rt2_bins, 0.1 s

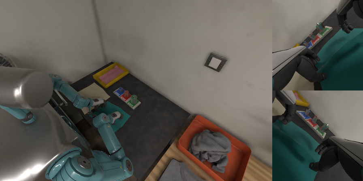R 392 -39 38, 3 0 -100, 100 -1 3, 42, tips 15 19 124, 21 75 125, 4 75 125. L 389 133 38, 4 0 -100, -100 3 -4, 46, tips 15 -16 124, 21 -77 126, 4 -77 126. Base. Camera 153 -426 903, 49 42 -76, 66 -76 1

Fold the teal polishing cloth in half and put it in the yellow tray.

0 128 128 125 128 128 128 160 128 126 128 128 128 128 128 127 128 129 127 125 128 128 128 147 127 131 129 128 127 129 128 127 129 128 128 128
